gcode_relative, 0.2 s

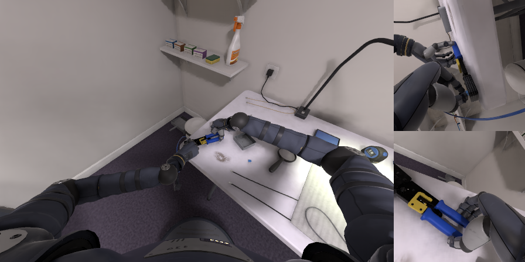R 580 -88 761, 0 0 -100, 89 46 0, 48, tips 15 14 125, 21 78 126, 3 78 126, -13 75 121, -28 69 109. L 505 63 775, 87 25 -42, -30 95 -4, 0, tips 17 -38 124, 16 -54 125, 7 -45 62, -10 -43 56, -22 -42 51. Base. Head 2 50. Camera 127 3 1322, 65 3 -76, 4 -100 0

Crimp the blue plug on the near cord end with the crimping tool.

T1 G91 G1 X-2.5 Y-1.0 Z-0.2 A0.0 B0.0 C0.0 S52.5
T1 M100 (thumb) 0.0 -5.7 -0.2
T1 M100 (index) -0.1 6.4 -0.3
T1 M100 (middle) 0.4 5.6 -0.3
T1 M100 (ring) -0.2 6.5 0.1
T1 M100 (little) 0.0 9.0 0.0
